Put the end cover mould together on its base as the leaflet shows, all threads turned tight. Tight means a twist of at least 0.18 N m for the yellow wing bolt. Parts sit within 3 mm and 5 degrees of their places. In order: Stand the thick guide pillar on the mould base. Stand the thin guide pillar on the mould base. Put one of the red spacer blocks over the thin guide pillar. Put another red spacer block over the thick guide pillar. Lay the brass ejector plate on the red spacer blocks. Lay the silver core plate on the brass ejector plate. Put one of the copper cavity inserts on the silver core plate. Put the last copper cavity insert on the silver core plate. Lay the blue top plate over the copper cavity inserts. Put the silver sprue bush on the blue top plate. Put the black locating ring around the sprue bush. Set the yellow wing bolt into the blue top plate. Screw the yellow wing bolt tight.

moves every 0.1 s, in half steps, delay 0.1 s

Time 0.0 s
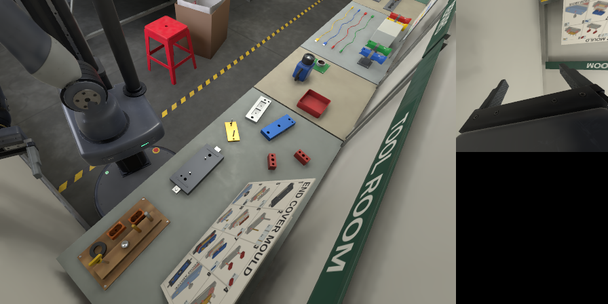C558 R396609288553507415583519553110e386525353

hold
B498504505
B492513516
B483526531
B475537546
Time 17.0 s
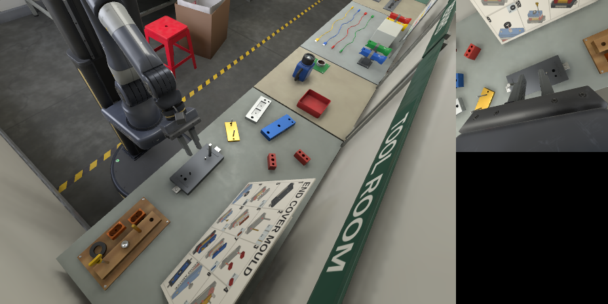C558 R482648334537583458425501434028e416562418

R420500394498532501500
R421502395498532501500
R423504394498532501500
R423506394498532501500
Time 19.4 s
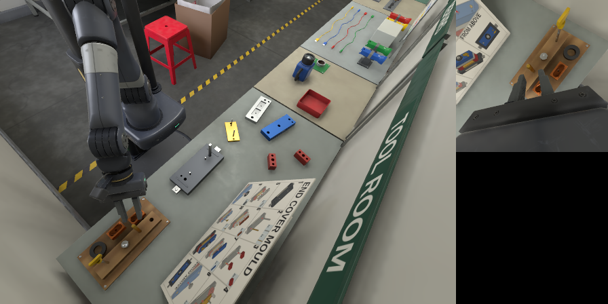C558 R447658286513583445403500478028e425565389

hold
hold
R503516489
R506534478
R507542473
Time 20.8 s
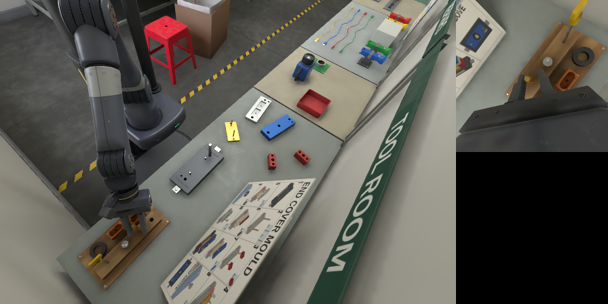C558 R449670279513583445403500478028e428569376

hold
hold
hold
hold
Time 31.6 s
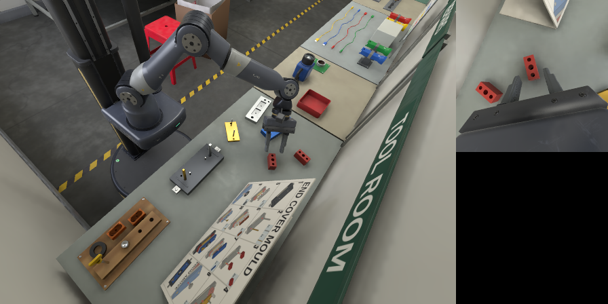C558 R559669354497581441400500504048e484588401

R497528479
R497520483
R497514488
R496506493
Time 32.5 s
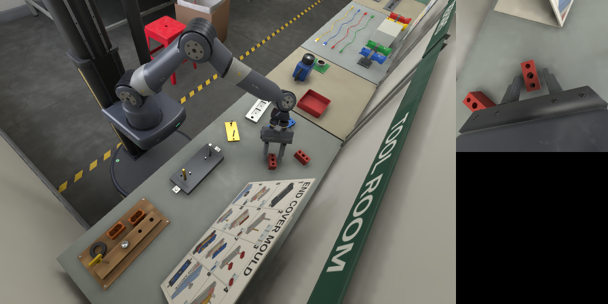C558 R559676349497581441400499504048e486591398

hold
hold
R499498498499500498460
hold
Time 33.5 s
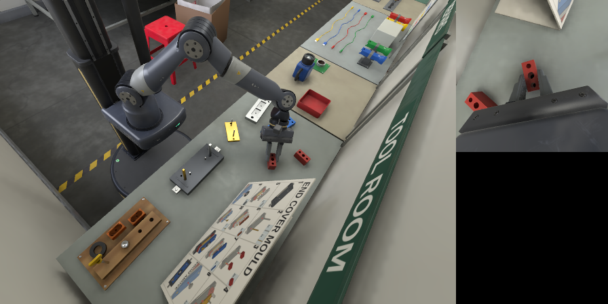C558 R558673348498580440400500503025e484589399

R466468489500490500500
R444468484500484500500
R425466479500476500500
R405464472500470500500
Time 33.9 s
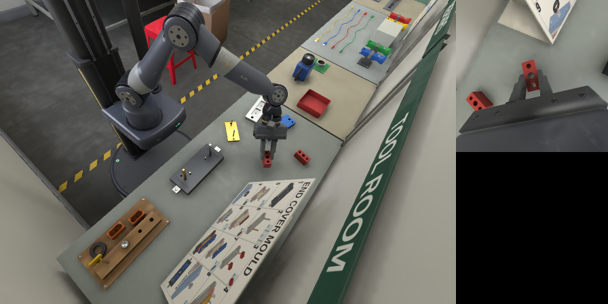C558 R549667346504580441400500493025e477582398

R394464469500466500500
R387466468500464500500
R384466468500464500500
R387468468501464502500
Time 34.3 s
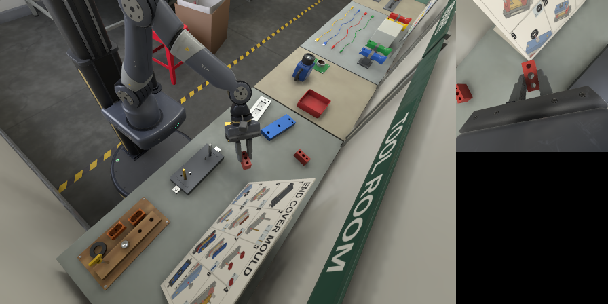C558 R526660339520580444406500467025e453568399

R391468471501464502500
R399470473500468500500
R409474474500472500500
R412476475499472503500
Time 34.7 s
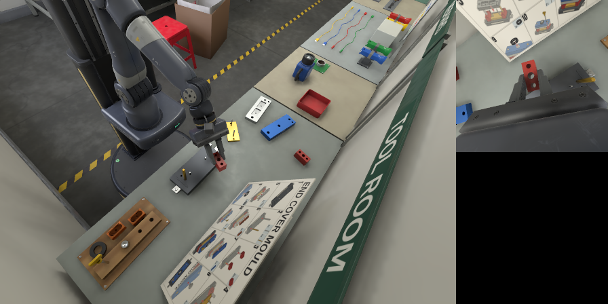C558 R504654333534580451417501444025e429562405

R415476477499472503500
R416478479498472501500
R426482480500474500500
R440490484500478500500
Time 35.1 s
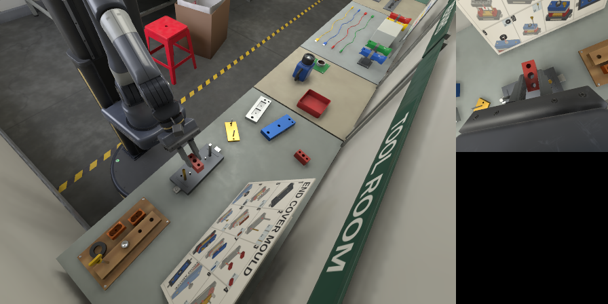C558 R485649328543580459430501429025e419562413

R461500488498486501500
R480508493498492501500
R492508498
hold
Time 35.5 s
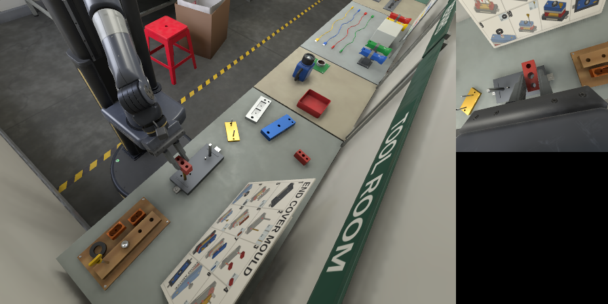C558 R478649326547580463437500422025e419562415

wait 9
R500500500
hold
hold
hold
R500502500
R500506500
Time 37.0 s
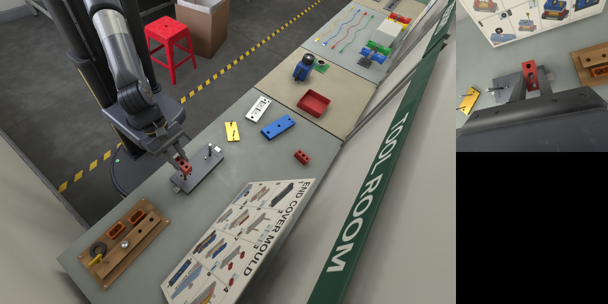C558 R478649326547580463437500422025e419562415

R500508500
R500510500
R499510498
R497510499
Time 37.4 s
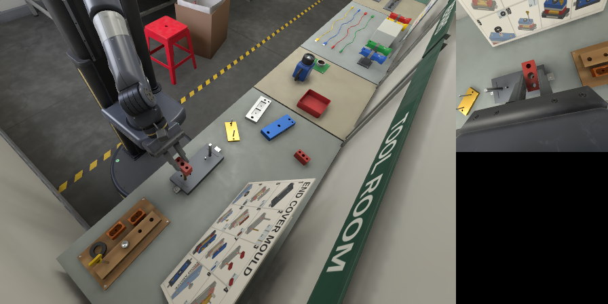C558 R478651326547580463437500422025e419562414

R498510501
R500510500
R500510500
R500510500
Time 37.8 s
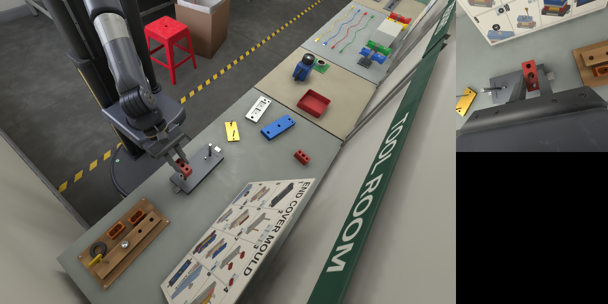C558 R478654326547580463437500422025e420562413

R500510500
R500510500
R500510500
R498510501
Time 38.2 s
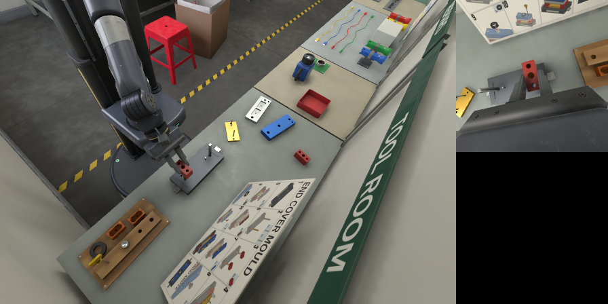C558 R478656326547580463437500422025e421562411

R498510501
R499508498
R499510498
R500510500
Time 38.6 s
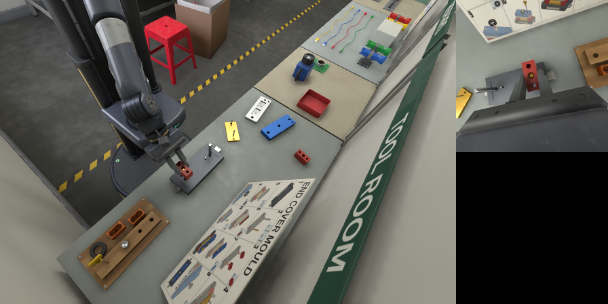C558 R478658326547580463437500422025e421562410

R498510501
R498510501
R500510500
R500510500
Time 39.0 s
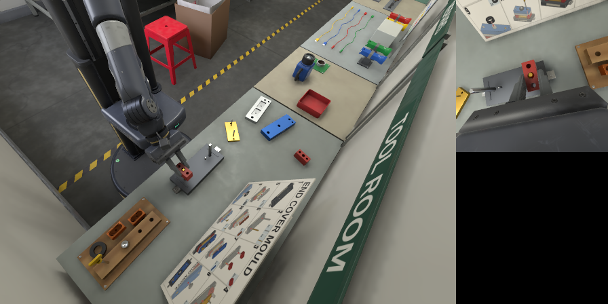C558 R478661326547580463437500422025e422562408

R500510500
R500508500
R500510500
R498510501
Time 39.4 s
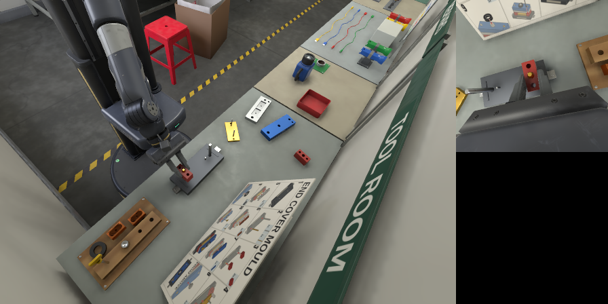C558 R478663326547580463437500422025e423562407

R498510501
R498510501
R500510500
R500508500
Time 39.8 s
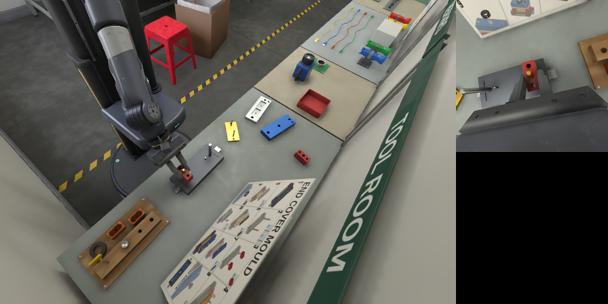C558 R478666326547580463437500422025e424562405

R500508500
R498510501
R498510501
R500510500
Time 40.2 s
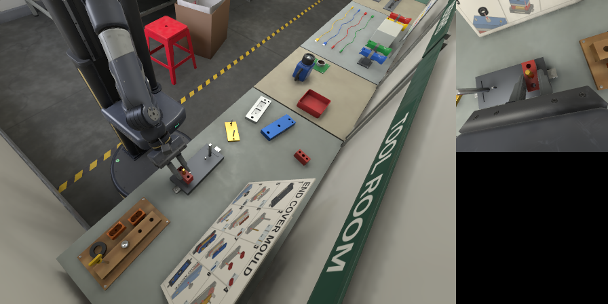C558 R478668326547580463437500422025e425562403

R500510500
R500510500
R500510500
R500510500
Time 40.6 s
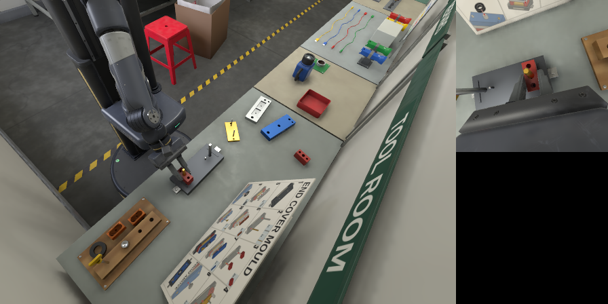C558 R478670326547580463437500422025e425562401

R498508501
hold
hold
R500500500500500500500
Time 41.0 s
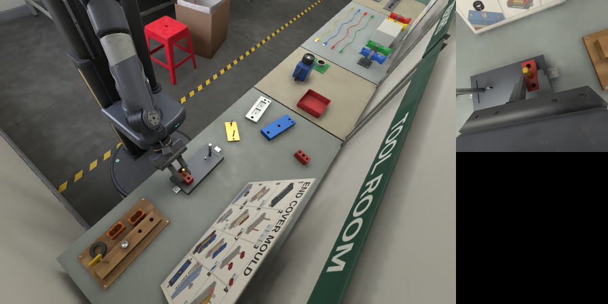C558 R478671326547580462437500422025e426562400

hold
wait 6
R500500500500500500510
R500500500500500500509
hold
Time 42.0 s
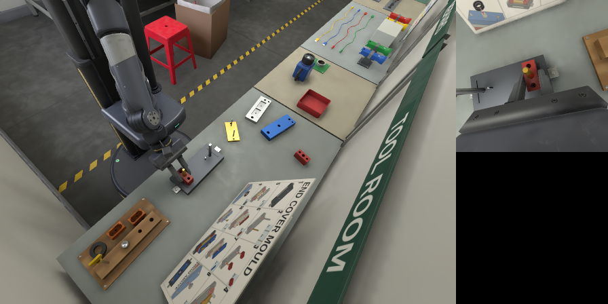C558 R478671326547580462437500422033e426562400

hold
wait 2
R488486507
R480472514
R479460516
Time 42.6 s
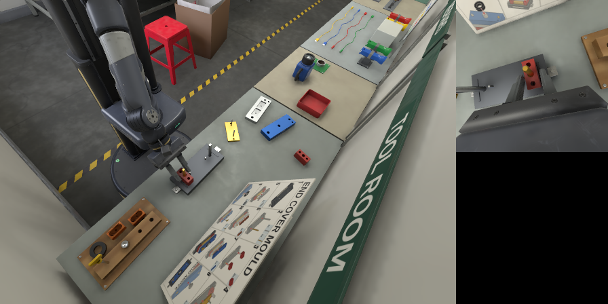C558 R476668328547580462437500422034e424562404

R484454512500500500503
R494450506
R506448503501500502504
R535450508
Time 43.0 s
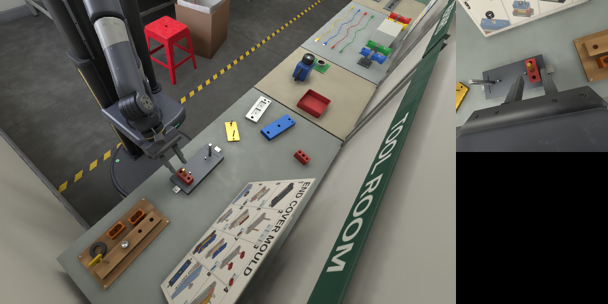C558 R474659330547580462437500422041e420562413

R565456516504502502503
R593468525505506504500
R608480530505506504504
R617490531505506504500
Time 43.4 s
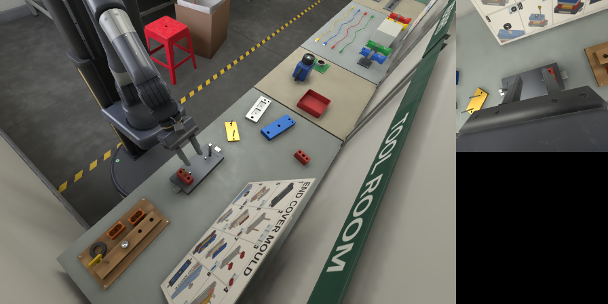C558 R490651334543582463435500424048e418562414

R616498530505506504500
R616502532504506502500
R616502532504506502500
R617502531506506503500
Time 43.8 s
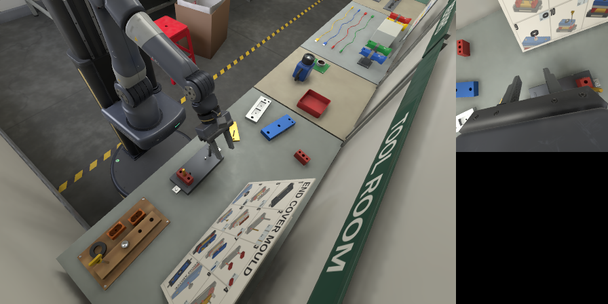C558 R515650341539585463432499427048e428562405

R617500531506506503500
R617500531505506504500
R617500531505506504500
R616502530506506503500
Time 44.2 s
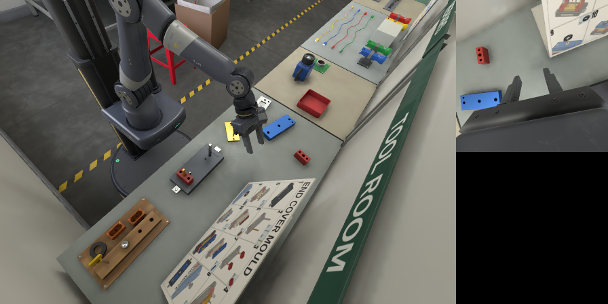C558 R544650348533588465428499431048e452568398

R615502531506506503500
R613504532504506502500
R613506532504506502500
R604514528504504502500
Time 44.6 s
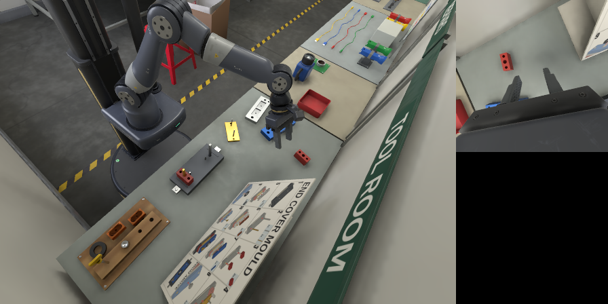C558 R566651354529590467425499434048e468576397

R595524524504504502500
R568532518503504501500
R547538514
R525532507502500499500
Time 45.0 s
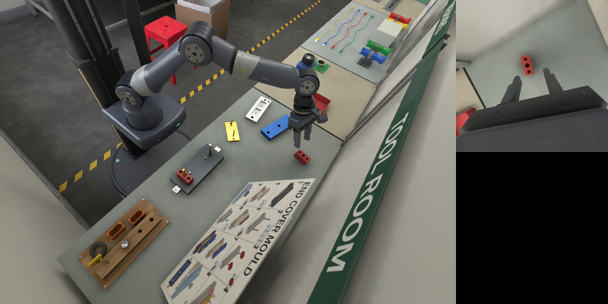C558 R586659360525591468423499436048e489594396

R510524501
R502512499
R497504499
hold
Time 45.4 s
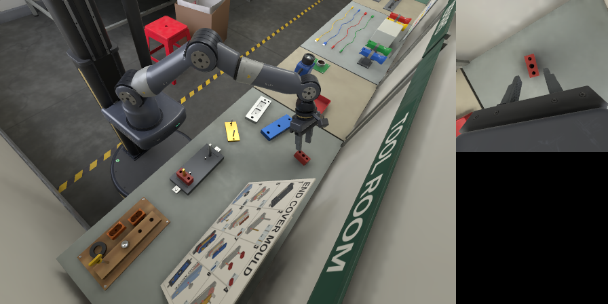C558 R588663360525592469423500436048e491596396

hold
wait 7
R496496500
hold
R497496499
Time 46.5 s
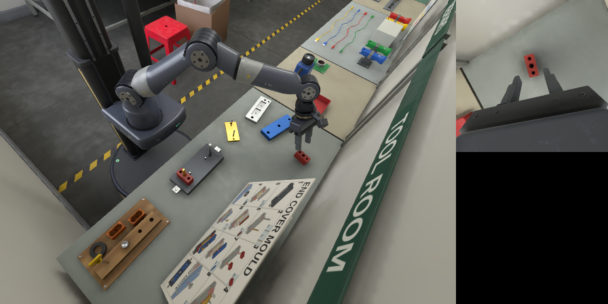C558 R587663360526592469423500436048e491596396

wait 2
R501512495
R506528490
R508536486
R510534485
